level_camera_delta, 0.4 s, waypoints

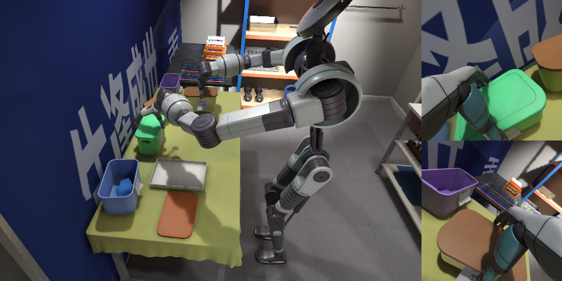R -41 978 1778, 1 100 2, -1 -1 100, 119, tips 23 -17 149, 30 141 147, 6 139 150. L -336 980 1350, -1 100 3, 99 1 -12, 119, tips 23 16 149, 30 -142 146, 5 -139 151. Base. Camera 1125, 2 63 78, 100 -2 0

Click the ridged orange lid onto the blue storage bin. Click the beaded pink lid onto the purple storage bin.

R500450500500500500500t499489496i500503499m500505497 L501446499500500500500t498511494i500499499m500495496 B500500500
